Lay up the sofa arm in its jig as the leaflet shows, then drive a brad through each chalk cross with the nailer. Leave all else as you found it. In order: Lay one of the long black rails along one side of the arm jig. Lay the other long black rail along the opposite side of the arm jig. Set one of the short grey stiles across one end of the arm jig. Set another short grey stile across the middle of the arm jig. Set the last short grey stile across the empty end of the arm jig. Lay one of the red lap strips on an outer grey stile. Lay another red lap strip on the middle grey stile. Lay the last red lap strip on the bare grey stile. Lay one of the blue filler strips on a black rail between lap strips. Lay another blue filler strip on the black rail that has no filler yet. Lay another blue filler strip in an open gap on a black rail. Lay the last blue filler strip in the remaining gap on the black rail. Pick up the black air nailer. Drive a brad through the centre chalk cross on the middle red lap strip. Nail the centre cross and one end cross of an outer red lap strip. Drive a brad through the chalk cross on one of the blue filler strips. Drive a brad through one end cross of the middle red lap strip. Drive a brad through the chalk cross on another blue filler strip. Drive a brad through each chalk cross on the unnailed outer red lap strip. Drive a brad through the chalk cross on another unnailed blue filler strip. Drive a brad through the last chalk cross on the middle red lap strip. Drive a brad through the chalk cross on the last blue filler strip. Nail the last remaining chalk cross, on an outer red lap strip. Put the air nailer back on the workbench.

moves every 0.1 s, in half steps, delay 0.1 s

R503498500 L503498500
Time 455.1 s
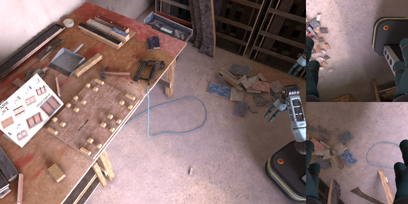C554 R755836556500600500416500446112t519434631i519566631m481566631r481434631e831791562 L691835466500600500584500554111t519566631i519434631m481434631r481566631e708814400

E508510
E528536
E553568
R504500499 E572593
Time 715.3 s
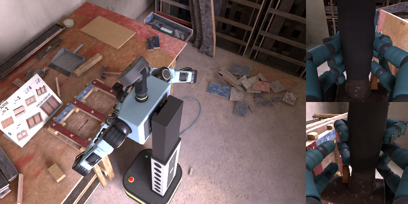C554 R458839499449519416490402484059t518463631i519538631m481538631r481463631e561821531 L461836496551499586500600500033t519525630i519476630m481478630r481524630e409834376

hold
hold
L501498497
hold
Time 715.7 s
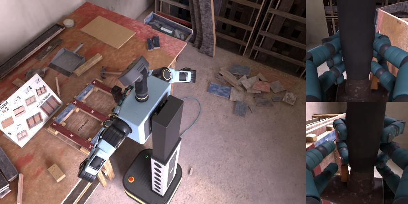C554 R457840498449519416490402484059t518463631i519537631m481538631r481463631e560822531 L460838494551499586500600501033t519525630i519476630m481478630r481524630e413835372

hold
hold
hold
hold
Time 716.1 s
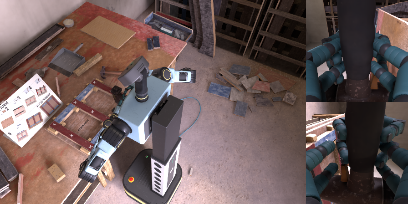C554 R457840498449519416490402484059t518463631i519537631m481538631r481463631e561822531 L460838494550499586500600501033t519525630i519476630m481478630r481524630e414835372

hold
hold
hold
hold
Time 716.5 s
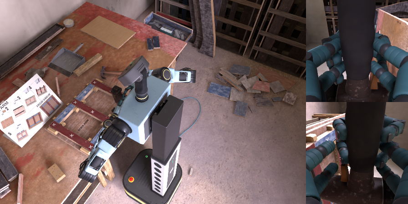C554 R457840498449519416490402484059t518463631i519537631m481538631r481463631e561822531 L460838494550499586500600501033t519525630i519476630m481478630r481524630e414835372

hold
hold
hold
hold
hold
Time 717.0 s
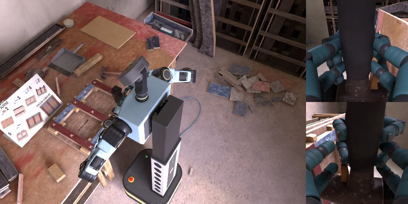C554 R457840498449519416490402484059t518463631i519537631m481538631r481463631e561822531 L460838494550499586500600501033t519525630i519476630m481478630r481524630e414835372

hold
R501508497 L502504496
R502516496 L503514498500500500500
R502518496 L503518498498500497500
R504514495 L503518498495500491500
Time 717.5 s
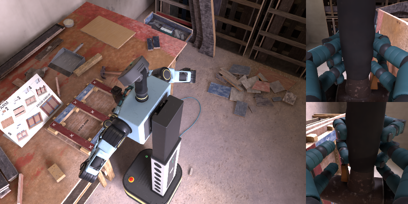C554 R457842498449519416490402484059t518463631i519537631m481538631r481463631e560822531 L460840494551499586501600500033t519525630i519476630m481478630r481524630e416836372

R503510498 L501516497493500488500
R503510498 L501518497492500486500
L501516497
L501510497495500491500
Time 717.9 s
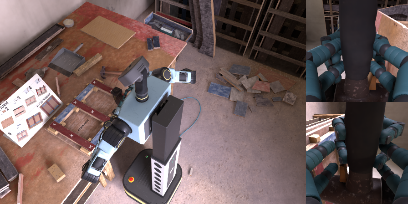C554 R458844497449519416490402484058t518463631i519537631m481537631r481463631e560823530 L461842494551499586506600498033t518525630i519476630m481477630r481523630e418838372

R501500497
Rt500506500i500494500m500494500r500506500
Rt500512500i500488500m500488500r500512500 Li500546471r500454467
Rt500512500i500488500m500488500r500512500
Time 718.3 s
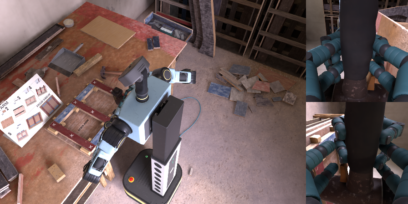C554 R458844497449519416490402484053t518466631i519535631m481535631r481465631e560823530 L461842494551499586506600498033t518525630i519476630m481476630r481522630e418838372

Rt500507500i500492500m500492500r500501500
Rt500505498i500487497m500488497r500514497
Rt500515494i500469489m500470489r500534489
Rt500526487i500453475m500454475r500550474
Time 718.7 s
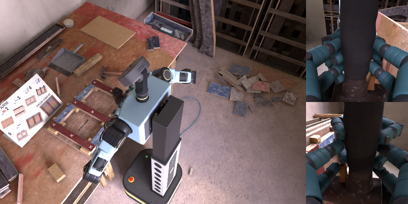C554 R458844497449519416490402484037t518477630i519530631m481529631r481467631e560823530 L461843494551499586506600498033t518525630i519476630m481476630r481522630e418838372

Rt500527487i500451471m500452471r500550471
Rt500520491i500461481m500461481r500537482
R499496503t500506498i500486496m500486496r500513496 L496496498498498501500
R498490504t500498500i500501500m500501500r500498500 L496486498502498508500
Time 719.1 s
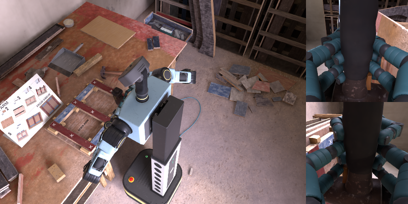C554 R458844497449519416490402484033t518479628i519528631m481528630r481473630e560823530 L461842494550499586505600498033t518525630i519476630m481476630r481522630e418838372

R497478502t500496500i500503500m500504500r500496500 L496470498505500509500
R497468499t500494501i500504500m500504500r500498500 L495460496505500509500
R493466488t500487502i500508500m500508500r500495500 L491460485
R484472470501500502500i500508500m500506500r500495500 L485466467
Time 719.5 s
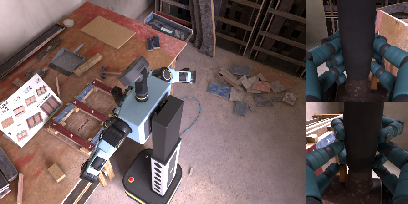C554 R457840497449519416489402484046t518472629i519534631m481533630r481465631e560822531 L460838494550500587501600500033t519525630i519476630m481478630r481524630e414835372

R469482442t500492501i500504500r500496500 L471478441
R453490416m500501501r500499500e457522526 L455486415
R443494399i500499500r500501500e441536527 L443490399
R441498396 L441494396
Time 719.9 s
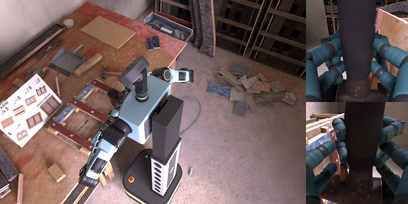C554 R450838486449519416490402484058t518464630i519538631m481537631r481462631e555826535 L453836482550500587501600500033t519525630i519476630m481478630r481524630e418829359

R450508411 L451504413
R465516435t500499501 L466512437
R481516462 L482510464504500502500e512476474
L495506484e504490491
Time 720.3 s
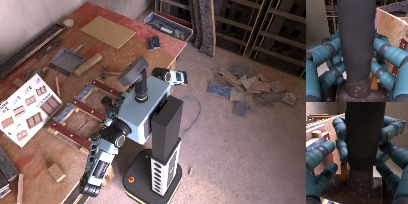C554 R443840474449519416490402484059t518463631i519537631m481537631r481463631e546833534 L446838470550500586501600500033t519525630i519476630m481478630r481525630e422821348

hold
hold
hold
hold
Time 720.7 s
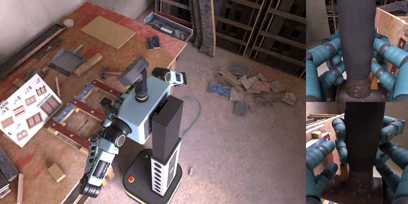C554 R443840474449519416490402484059t518463631i519537631m481537631r481463631e546833534 L446838470550499587501600501033t519525630i519476630m481478630r481525630e422821348

hold
hold
R503500501 L503498501
hold
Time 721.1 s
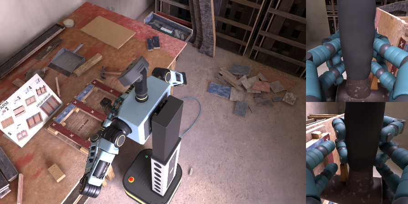C554 R443840474449519416490402484059t518463631i519537631m481537631r481463631e546833534 L446838470550499587501600501033t519525630i519476630m481478630r481525630e423821348

R503500501
R503500501
hold
hold
